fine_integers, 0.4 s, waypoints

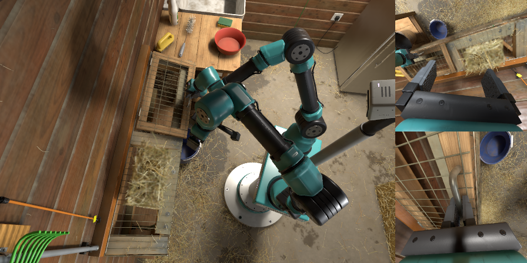R 659 -119 1040, 45 12 -88, -86 -21 -47, 10. L 499 205 1362, 13 3 -99, 22 97 6, 94. Camera 427 527 2135, 10 -39 -92, -94 -34 4
65926,-11905,104005,-21487,16761,-4119,991,49868,20459,136225,3468,29988,686,9400

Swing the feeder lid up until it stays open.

66336,-11806,110607,-21111,16501,-4574,0,52428,16746,132610,6891,28033,1884,9400
